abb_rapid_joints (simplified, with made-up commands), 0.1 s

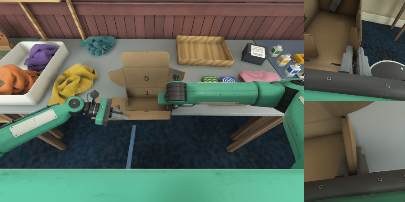R joints 69 33 -92 120 -139 86 -91, 521 -81 786, 45 1 -89, 1 -100 0, 9. L joints 28 58 -55 115 120 -42 104, 440 119 799, 0 -94 -35, -100 0 0, 8. Torso joints 561. Base. Head 0 54. Camera 127 1 1342, 59 0 -81, 0 -100 0
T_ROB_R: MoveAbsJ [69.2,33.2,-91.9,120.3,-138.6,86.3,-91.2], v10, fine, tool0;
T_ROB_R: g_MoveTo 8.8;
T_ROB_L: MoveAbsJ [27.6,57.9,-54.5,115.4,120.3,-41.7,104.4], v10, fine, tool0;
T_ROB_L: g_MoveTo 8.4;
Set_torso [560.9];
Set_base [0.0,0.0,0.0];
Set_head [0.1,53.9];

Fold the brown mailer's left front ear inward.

T_ROB_R: MoveAbsJ [68.8,33.2,-92.1,120.1,-139.0,86.0,-90.8], v30, fine, tool0;
T_ROB_R: g_MoveTo 4.4;
T_ROB_L: MoveAbsJ [28.4,57.9,-54.6,115.1,120.0,-42.1,105.1], v40, fine, tool0;
T_ROB_L: g_MoveTo 20.4;
Set_base [-0.1,-0.1,0.0];
